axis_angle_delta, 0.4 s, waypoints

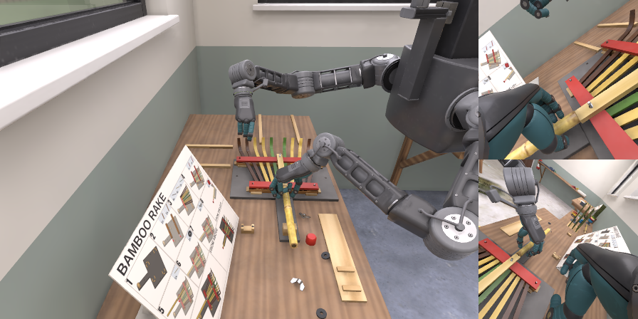R 622 -51 181, 0 0 -100, 9 100 0, 25, tips 16 19 106, 16 75 108, 6 43 74, -10 40 66. L 519 100 42, 1 -1 -100, -98 18 -1, 31, tips 15 -24 124, 24 -69 125, 7 -70 125, -10 -42 61. Base. Camera 771 818 650, -11 -84 -54, -99 14 0

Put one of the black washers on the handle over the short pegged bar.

right position: 0.0 0.0 0.0; rotation: -0.41 -0.57 -0.71 0.1; gripper: 2.5; thumb: 0.0 0.0 0.0; index: 0.0 0.0 0.0; middle: 0.0 0.0 0.0; ring: 0.0 0.0 0.0
left position: 0.0 0.0 0.4; gripper: 3.1; thumb: 0.0 0.0 0.0; index: 0.0 -0.1 0.0; middle: 0.0 -0.1 0.0; ring: 0.0 0.1 0.4
base: 0.0 0.0 0.0
